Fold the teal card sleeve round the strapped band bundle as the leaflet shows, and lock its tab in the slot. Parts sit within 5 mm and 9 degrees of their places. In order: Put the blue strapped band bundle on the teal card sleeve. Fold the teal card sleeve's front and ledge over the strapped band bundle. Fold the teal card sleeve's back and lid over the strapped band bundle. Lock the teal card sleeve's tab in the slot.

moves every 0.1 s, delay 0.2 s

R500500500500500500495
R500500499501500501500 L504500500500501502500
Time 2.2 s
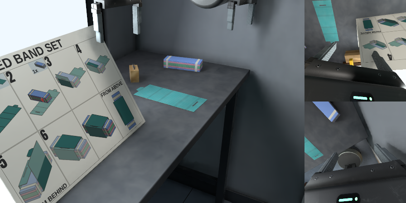C528 R581575535500600500575500566110e632525477 L478562455500600500425500434110e530519398

L510500499500504505500
R500501498503500502500 L519500498500507510500
R499502497504500504500 L527500497501509514500
R499503496506500505500 L534500497501512517500
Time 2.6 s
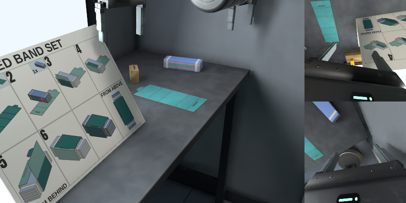C528 R581576535499600501575500566105e633525476 L481562455495600500423496437110e531520397

R498502495507500506500 L539500498501514519500
R498503494508500507500 L541501498500515520500
R498504493509500508500 L542502499500516520500
R498505492509499509500 L541503499500516520500
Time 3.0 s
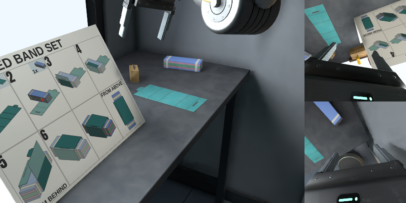C528 R580577533491599510575500566105e637528472 L496562454469595505416476451110e536528383

R498506492509499509500 L540505499500516519500
R499506492510499509500 L539508499500518518500
R499505492510498510500 L537512500500519516500
R500506491510498510500 L529519500501521511500
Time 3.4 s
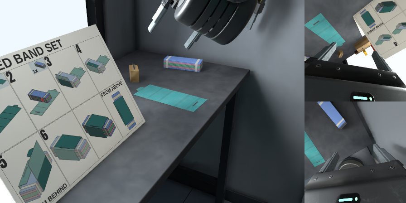C528 R579579530479595523575500567105e645533464 L513564453445582515418451471110e524526372

R501506490510498509500 L521527500502523504500
R503507490509496509500 L510533498502523496500
R504508490508495509500 L500534497501521489500
R507509491508494508500 L495531494498520484500
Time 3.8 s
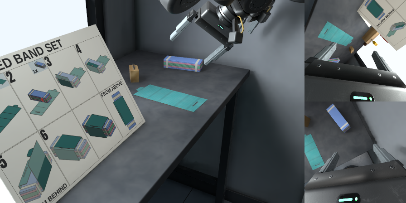C528 R579581526466587536572500569105e656536457 L526573452443574535420441495110e509515378

R511509491507492508500 L496526491496519482500e469463499
R514509493506490507500 L505518488492518483500e480477493
R514509494504490505500 L516510486488517485500e490487497
R514509495502491503500 L527503483484516488500e498491510
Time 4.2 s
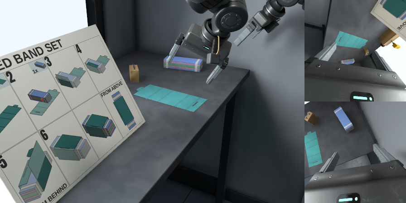C528 R583585522453578540565500576105e667538450 L525586449472585545411459521110e494498382

R513509497501491502500 L534496482482515492500e505493525
R511507499500492502500 L538491483481514495500e512495537
R510505499500493501500 L539489483480512497500e518495544
R508504498500494500500 L534489485482510498500e520495543
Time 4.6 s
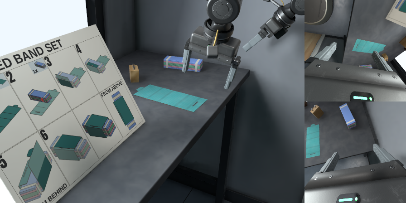C528 R588588520444575536554500584105e675537449 L538586441494596528414481548110e493494385

R507503499500495500500 L527490488485509499500
R504502499500496500500 L519492492489506499500
R502501499500497500500 L513494496493504499500e511493521
R501501499 L507496499496502500500e507493515
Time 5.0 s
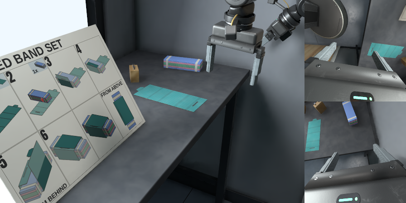C528 R592590520441574531547500588105e679536452 L551582434500600505422496563110e500492401

L502498500e504496508
hold
L500500500
hold
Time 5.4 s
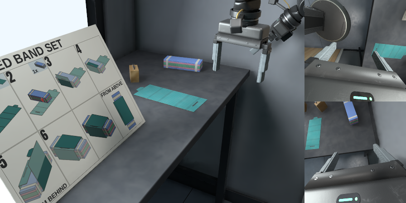C528 R592590519440574530545500589105e680536453 L554581433500600500424500565110e504490407

B505500502
B517500507
B532500514
B546501521
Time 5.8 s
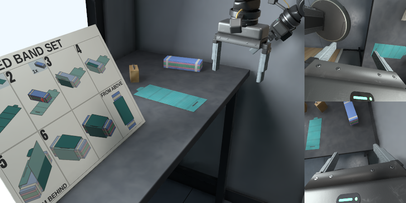C528 R591590520440574530545500589105e680536454 L553581433500600500424499564110e503490407

B555501525
R496502502 B558501525
B554501524
B545501521
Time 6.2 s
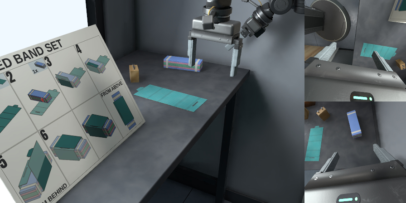C528 R569590533439574526540500592105e664536469 L536581444500600500420500560110e490490413

B532501514
R503498498 B516500506
hold
hold
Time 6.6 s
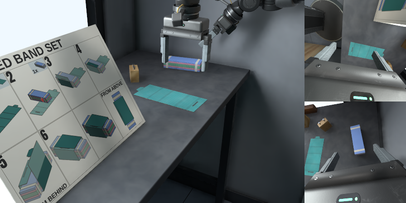C528 R549591542438575523534500594105e646536485 L521581452500600500417500555110e476490419

hold
hold
hold
hold
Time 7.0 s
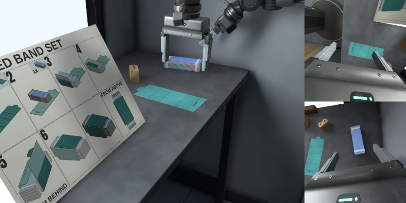C528 R550590541437574523535500594105e645536486 L522581451500600500417499555110e475490420

hold
hold
hold
hold
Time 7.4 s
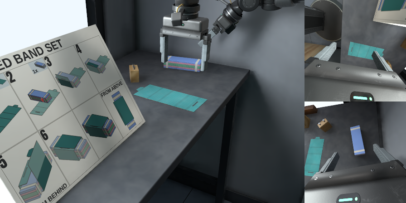C528 R549590542437574523535500594105e645536486 L522581451500600500417500555110e475490420

R499502500 L499502500
R500507500e500507500 L500507500e500507500
R500515500e500516500 L500515500e500516500
R500523500e500522500 L500523500e500523500
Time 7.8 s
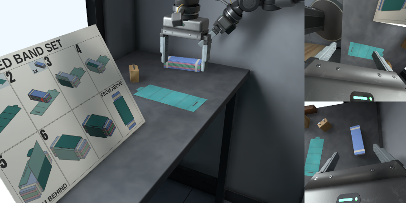C528 R549591542437574523535500594105e645536486 L522582451500600500417500555110e475490420

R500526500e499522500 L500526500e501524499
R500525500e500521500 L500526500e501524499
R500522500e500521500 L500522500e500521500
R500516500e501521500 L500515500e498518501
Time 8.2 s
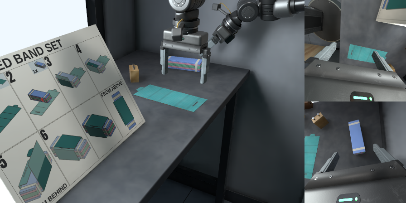C528 R549601542437574523535500594105e645544486 L522592451500600500417500555110e475499419

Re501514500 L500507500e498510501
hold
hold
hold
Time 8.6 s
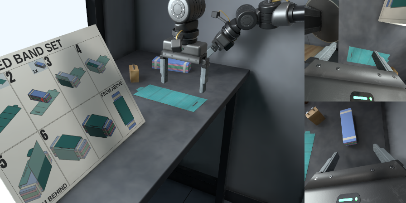C528 R549606542437574523535500594105e645552486 L522597451500600500417500555110e475506420

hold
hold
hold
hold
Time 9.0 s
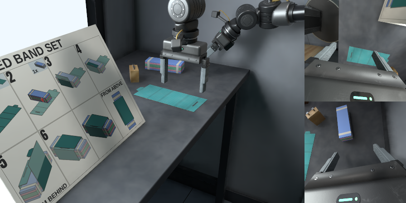C528 R549606542437574523535500594105e645551486 L522597451500600500417500555110e475506420

R494502499
R486503498
R475505497500501500500
R467507498
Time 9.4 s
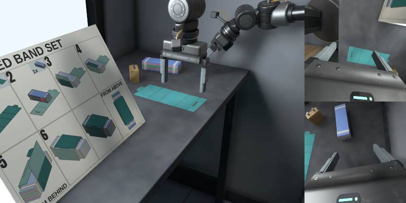C528 R548607541437574523535500594105e644551486 L522597451500600500417500555110e475506420

R463511498500501500500
R465514501
R472515502
R481515503
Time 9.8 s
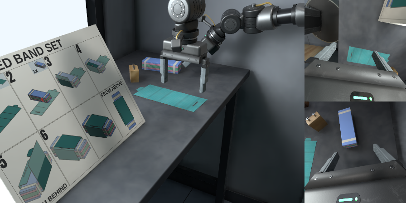C528 R534610541437574524536500593105e633552487 L522597451500600500417500555110e475506420

R489512503
R493508503
R497504501
hold
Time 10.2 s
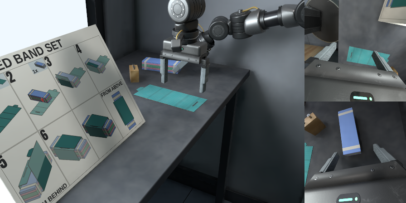C528 R526616542437574524536500593105e623552490 L522597451500600500417500555110e475506420

R500500500
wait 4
R498499497500501500475
R496498494500501500460
R496498495500500500460
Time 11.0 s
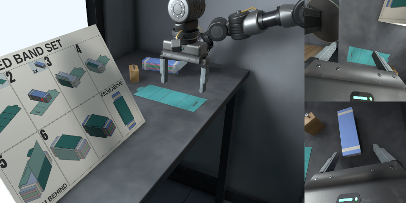C528 R526617542437574524536500593105e622551490 L522597451500600500417500555110e475506420

R498499498500500500460
R500500500500500500460
R500500500500500500468
hold
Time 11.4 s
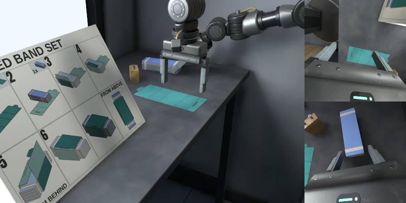C528 R525616541438574524537500593061e622552489 L522597451500600500417500555110e475506420

R500500500
hold
R500498500
R501492499 L501501501500503500500
R501484496 L503502502500507500500
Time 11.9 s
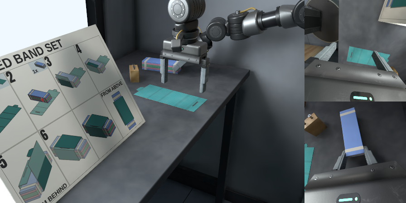C528 R525616541438574524537500593049e622552489 L522597451500600500417500555110e475506420

R506481486500496500500 L505503503500512500500
R511482475500491501500 L506503505500517500500
R515489466500488501500 L508504506500521500500
R516496461500485501500 L509506507500524500500
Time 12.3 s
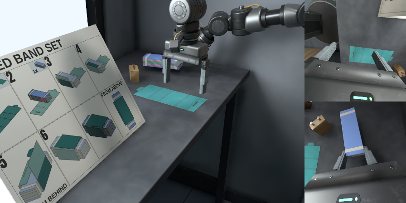C528 R526610537437575522533500594049e625552487 L523598452500600500424500566110e476506421

R514500462500481500500 L509507508500525500500
R510501467500477500500 L509506508500525500500
R508501470500474500500 L509506509500526500500
R505500472500473501500 L509506509500526500500e510497515
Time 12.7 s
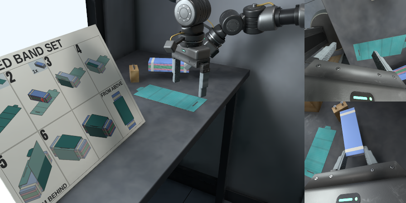C528 R532608521434575507510500600049e635553485 L527600455500600500451500587110e479506425

R501500476499473501500 L509507508500526500500e510496515
R498500479499473500500 L510506508500526500500
R495499482500473500500 L509506508500526500500
R493500484500473500500 L509506508500526500500
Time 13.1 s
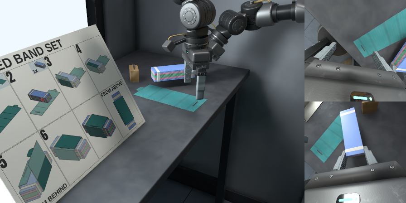C528 R534609510436574481471500596049e635551494 L531603459500600500488500599110e483505431

R490500485499474500500 L509506508501525500500
R488499486499474500500 L509506507500524500500
R488500487500475500500 L507506506500522500500
R488501488500477500500 L507505506500519500500
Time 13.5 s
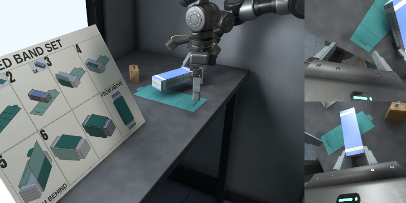C528 R531609503448574458438500578049e624547507 L535606462500600500525500597110e488505436

R491505486500483500500 L505503505500515500500
R495507485500491500500 L505502503500512500500
R499508486500496500500 L503502502500508500500
R501506491500499500500 L503501501500505500500
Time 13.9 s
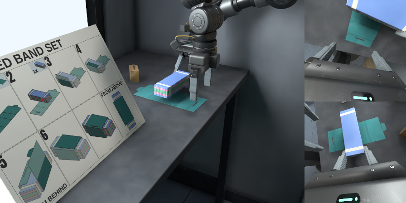C528 R526611498462574445418500557049e607540515 L537608465500600500549500587110e492504440

R501504495
R500502497 L500500501500501500500
hold
L500500500
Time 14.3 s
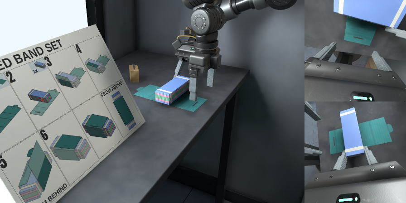C528 R526613494463574445417500555049e605540513 L538608465500600500555500583110e494504441

hold
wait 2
R500502500 L500506501
R500504499499501500500 L499512502
R500504499 L499518504
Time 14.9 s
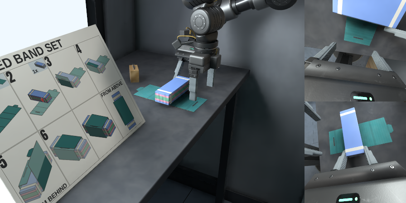C528 R526613494463574445417500555049e605540513 L538608465500600500555500583110e494504441

R500503500500501500500 L499520505e507517493
R500502500 L499519504
R500502500 L499515502
R500502500 L499511502
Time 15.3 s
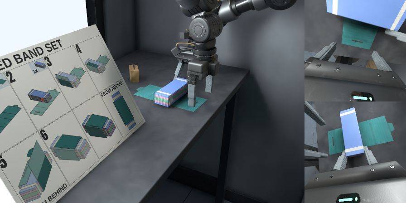C528 R526615494462574445417500556049e605540512 L538615467500600499555500583110e497509440

R500503500 L500508501
R500504500501500500500 L501505500
R500504500502500499500
hold
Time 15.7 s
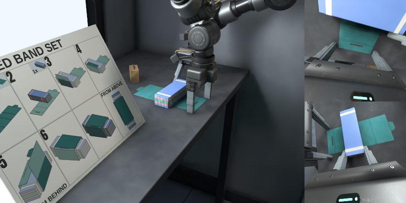C528 R526616494462574445418500557049e604541512 L537620468500600499555501583110e499512439

hold
hold
R500504500503500498500
R500503500 L500502499500500500478
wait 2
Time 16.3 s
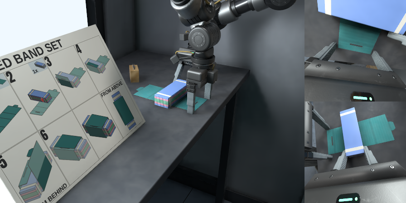C528 R526616494462574445417500556049e604540512 L537621468500600500555500583110e499513439

hold
hold
hold
hold
hold
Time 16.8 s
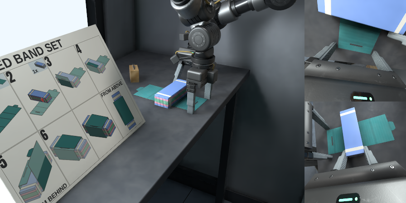C528 R526616494463575445417500556049e604540512 L537621468500600500555500583105e499513439

hold
hold
L499496500495500493500
L499490500491501486500
L497485502489500483500
